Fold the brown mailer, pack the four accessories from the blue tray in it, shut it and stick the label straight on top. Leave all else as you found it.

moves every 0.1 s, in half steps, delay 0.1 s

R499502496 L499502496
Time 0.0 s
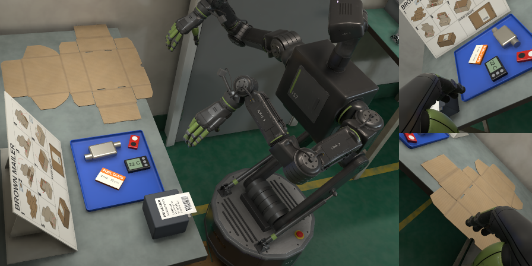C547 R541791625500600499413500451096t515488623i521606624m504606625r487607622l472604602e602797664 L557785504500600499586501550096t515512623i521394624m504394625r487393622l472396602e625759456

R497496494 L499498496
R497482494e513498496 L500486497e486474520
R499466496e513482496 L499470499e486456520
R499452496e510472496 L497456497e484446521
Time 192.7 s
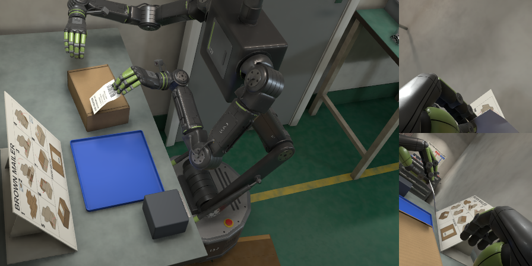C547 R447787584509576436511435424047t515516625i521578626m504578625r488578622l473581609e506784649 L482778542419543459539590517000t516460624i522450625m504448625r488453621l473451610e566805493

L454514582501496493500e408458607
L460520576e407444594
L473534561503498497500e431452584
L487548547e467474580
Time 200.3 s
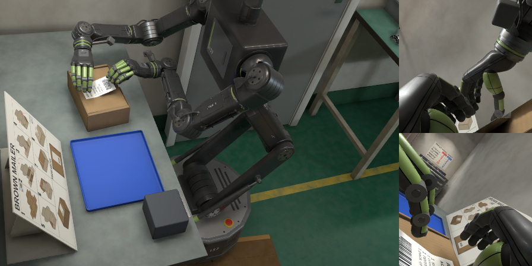C547 R458798555511577437514436425045t515517623i521578626m504578625r488578622l473581609e509794636 L477798570425547453541588522022t514475624i521437625m504438625r488437621l473435610e550799521

Rt497480499 L521498507t500495500e488484545
Rt498481499 L523498506t501495500e491486542
Rt499481499 L534498498500502500500e507500533
L547496485500506500500t501505500i500493500m500493500r500494500l500493500e525518517
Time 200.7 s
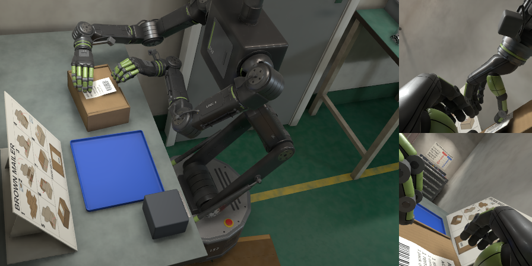C547 R458799555511577437514436425045t515518622i521578626m504578625r488578622l473581609e509794636 L483797572425547453541588522017t514470624i521437625m504438625r488437621l473435610e550799520

Rt499482500 L561492457501514499500e548536481
R504520496t500485500 L567490431500520500500i500495500e567544448
Rt500484500 L564490423500520500500e574540444
Rt500487500 L553492434499516501500e565530461
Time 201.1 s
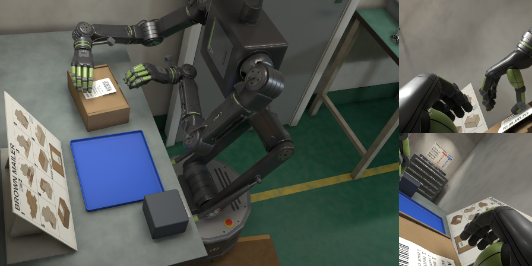C547 R458799555511577437514436425045t515518621i521578626m504578625r488578622l473581609e509794636 L497794561420548464545588517030t515476624i521431625m504431625r488431621l473428610e565808504

R503520497t500485501 L531496461499508501500e535514493
Rt501486501 L510502485e504504524
R503520497t501486501 Le487502538
R503522497t501486501 L499506496500500500500
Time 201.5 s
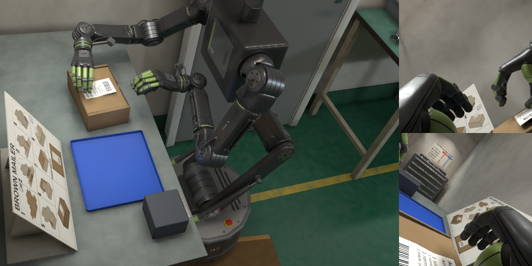C547 R458799555511577437514436425044t515519621i521578626m504578625r488578622l473581609e509794636 L500793556418547466545588515030t515476624i521431625m504431625r488431621l473428610e571809499

hold
hold
Rt501485501 L500504497
hold
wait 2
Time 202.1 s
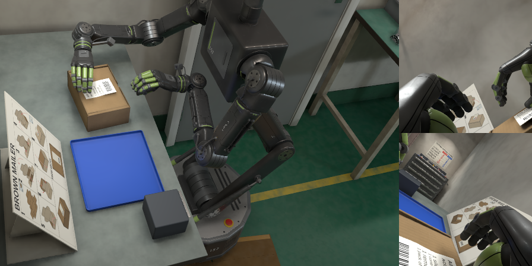C547 R458799555511577437514436424044t515519621i521578626m504578625r488578622l473581609e509794636 L500793556418547466545588515030t515476624i521431625m504431625r488431621l473428610e571809499

Rt501485501
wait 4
Rt502485502
hold
hold
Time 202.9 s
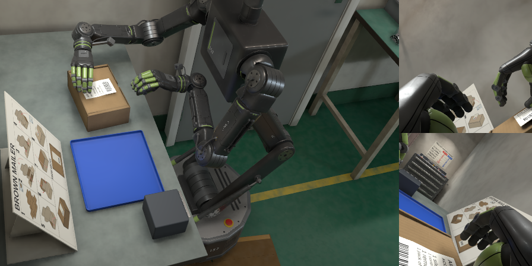C547 R458799555511577437514436424043t516519621i521578626m504578625r488578622l473581609e509794636 L500793556418547466545588515030t515476624i521431625m504431625r488431621l473428610e571809499

R506522494
hold
Rt501485501
hold
hold
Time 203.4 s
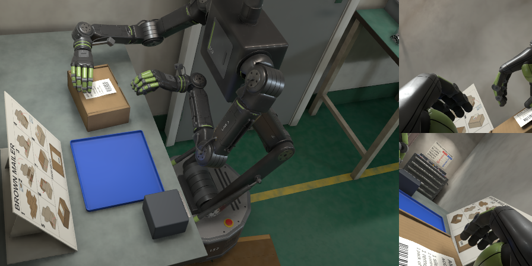C547 R458799555511577437514436424043t516520621i521578626m504578625r488578622l473581609e509794636 L500793556418547466545588515030t515476624i521431625m504431625r488431621l473428610e571809499

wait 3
R506520494
R506518494t502485501
R506516494
R511516497
R521516502
R534516509t503487502
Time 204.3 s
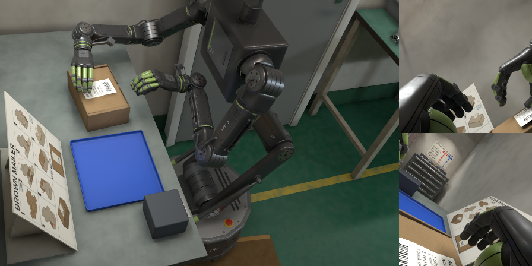C547 R458799555511577437515436424044t514519620i521578626m504578625r488578622l473581609e510794637 L500793556418547466545588515030t515476624i521431625m504431625r488431621l473428610e571809499

R542514515
R545514517t505487502
R547514516
R547514516
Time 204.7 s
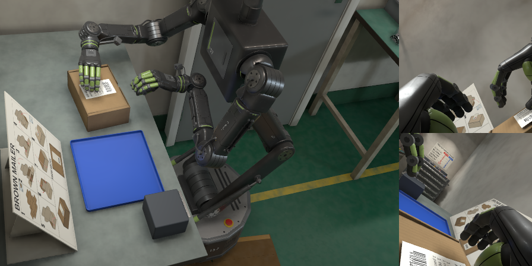C547 R466799559511577437514436425043t514520621i521578626m504578625r488578622l473581609e516797643 L500793556418547466545588515030t515476624i521431625m504431625r488431621l473428610e571809499

R545512515t505487501
R545512515
R544512516t503488501
R537512512t503489501
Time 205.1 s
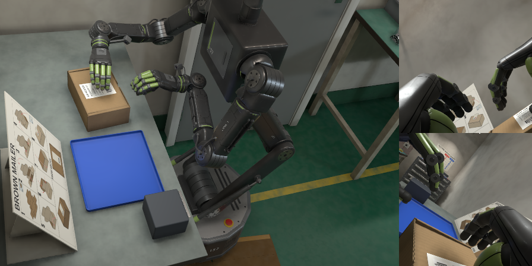C547 R475799563511577437514436425045t517518621i521578626m504578625r488578622l473581609e522799649 L500793556418547466545588515030t515476624i521431625m504431625r488431621l473428610e571809499

R527512507t502490501
R517512503
R507512499
R490512490t502491501
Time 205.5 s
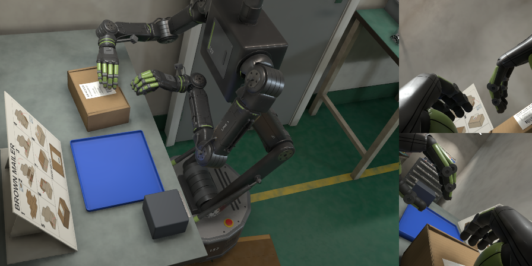C547 R479800565511577437514436425044t516519621i521578626m504578625r488578622l473581609e524799651 L500793556418547466545588515030t515476624i521431625m504431625r488431621l473428610e571809499

R475514480
R465514476t498492501
R461514474
R458514474t495492502
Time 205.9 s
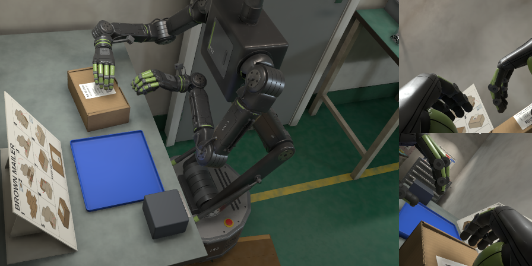C547 R473800562512577437514436424043t522520621i521578626m504578625r488578622l473581609e519798646 L501793557418547466545588515030t515476624i521431625m504431625r488431621l473428610e571809499

R458514474t494492502
R459514476t493491502
R459514476t492490502
R459514476t491489502
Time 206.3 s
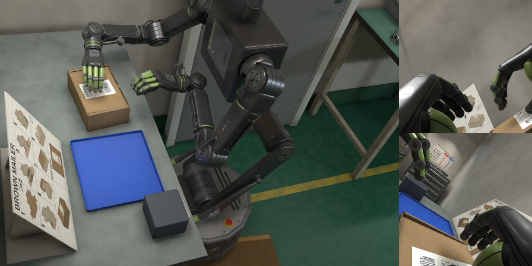C547 R466800558512577437514436425040t522522621i521578626m504578625r488578622l473581609e514797641 L501793556418547466545588515030t515476624i521431625m504431625r488431621l473428610e571809499

R461514477t490488502
R468516481t490486502
R476516484t490485502
R486514489t490483502
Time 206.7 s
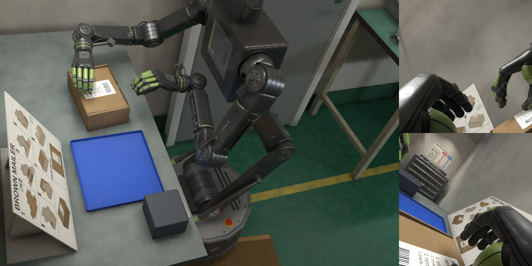C547 R458800554512577437514436425038t519524621i521578626m504578625r488578622l473581609e508794634 L501793556418547466545588515030t515476624i521431625m504431625r488431621l473428610e571809499

Rt490482502
Rt490481502
Rt490480502
Rt490479502
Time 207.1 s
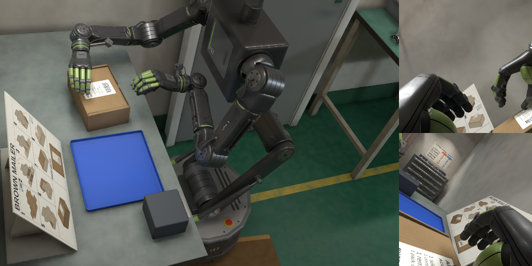C547 R457799554512577437514436425040t518523622i521578626m504578625r488578622l473581609e508793633 L501793556418547466545588515030t515476624i521431625m504431625r488431621l473428610e571809499

Rt489478501
Rt489477500 L499504493
R497506497t489476500 L502494479
R496488499t489475500 L507484462
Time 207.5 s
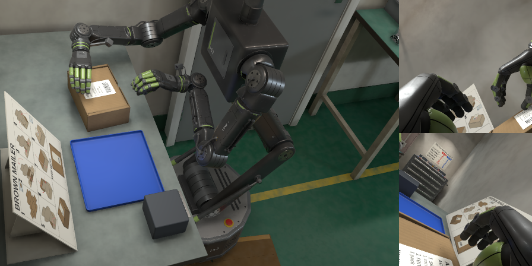C547 R457799554512576437514436425041t517522623i521578626m504578625r488578622l473581609e508793633 L501793556418547466545588515030t515476624i521431625m504431625r488431621l473428610e572809497

R493478513t491477499 L512478452
R491472534t495483498 L513478451
R490470555t499492499 L513478453e484494498
R487466566t505509501 L515478458
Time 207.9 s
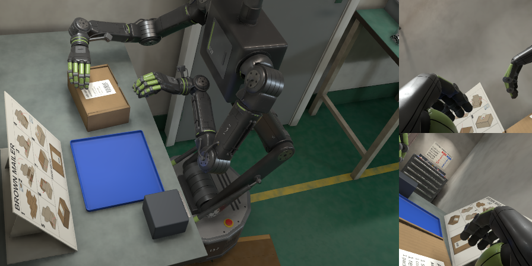C547 R455794557512577437514436424063t507500623i521578626m504578625r488578622l473581609e506792636 L503788548418547467545588515030t515476624i521431625m504431625r488431621l473428610e574808491

R487468572t508514502 L512484466
R487470572t507515501 L509492475
R487472572t504510500 L506498486
R485472568
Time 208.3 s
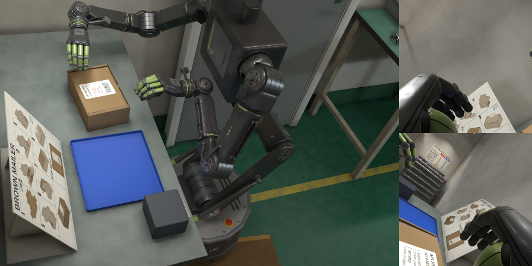C547 R451787574511577437514436424051t514512625i521578626m504578625r488578622l473581609e505786645 L505784541418547467545588515030t515476624i521431625m504431625r488431621l473428610e575806484

R488478554
R494486537 L501504496
R500494517
R503498503
